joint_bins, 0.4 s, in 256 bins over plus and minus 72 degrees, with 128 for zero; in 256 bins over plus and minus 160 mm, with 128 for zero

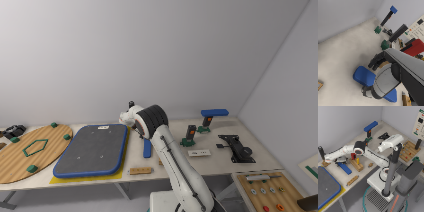R joints -34 47 85 -57 88 114, 592 212 781, -1 0 -100, -1 -100 0, 74, tips 21 19 176, 34 114 178, 9 114 178, -14 57 94, -30 55 85. Torso joints 486. Base. Camera 28 152 1565, 78 -5 -62, -7 -100 0

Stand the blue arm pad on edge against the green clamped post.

128 131 127 128 126 131 113 128 132 128 128 125 128 128 123 128 128 128 128 128 128 128 128 128 128 128
